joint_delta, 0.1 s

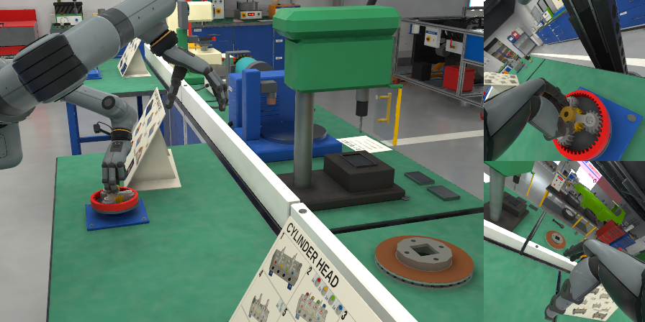R joints 84 104 -58 119 -97 88 -114, 482 -295 1256, 0 -1 -100, 87 -50 0, 96, tips 17 -13 122, 29 106 123, 6 107 125, -18 107 121. L joints 45 66 -62 115 108 -67 -80, 412 138 917, 1 -3 -100, 59 81 -1, 28, tips 17 -24 123, 26 -70 125, 6 -67 124, -13 -42 57. Torso joints 744. Base. Camera -57 -1397 1559, 48 81 -34, 86 -52 -1

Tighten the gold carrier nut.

R502501502504502503502500 L464546512549469594618502t500500500i500497500m500497500r500501501 B500500500
